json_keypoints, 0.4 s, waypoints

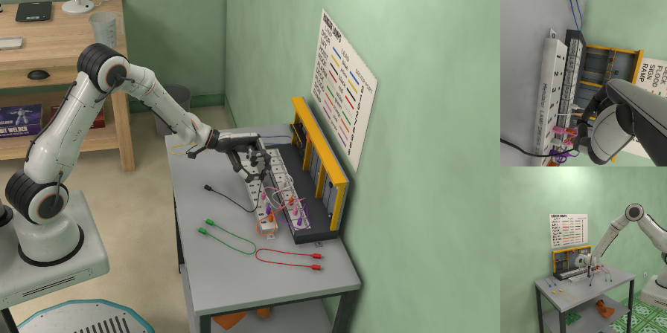R 723 16 896, 26 -83 -50, 96 27 5, 0, tips 25 51 154, 26 79 156, 9 64 89, -14 61 79, -31 60 72. Base. Camera 66 -1074 2033, 37 66 -65, 89 -45 4
{"arm": {"points": [691.7, 115.5, 955.9, 713.4, 13.3, 896.0, 732.6, 18.8, 897.0], "thumb": [25.0, 51.1, 153.9], "index": [26.0, 78.9, 156.4], "middle": [9.4, 63.7, 89.0], "ring": [-14.2, 60.7, 79.4], "little": [-31.1, 59.7, 72.1]}, "base": [0.0, 0.0, 0.000]}

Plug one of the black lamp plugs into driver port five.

{"arm": {"points": [691.6, 115.4, 927.9, 713.3, 13.3, 868.0, 732.7, 18.8, 869.0], "thumb": [26.8, 59.2, 150.4], "index": [27.5, 70.5, 151.9], "middle": [9.4, 63.7, 88.9], "ring": [-14.8, 60.4, 79.7], "little": [-30.4, 59.3, 72.5]}, "base": [-0.1, 0.1, 0.000]}
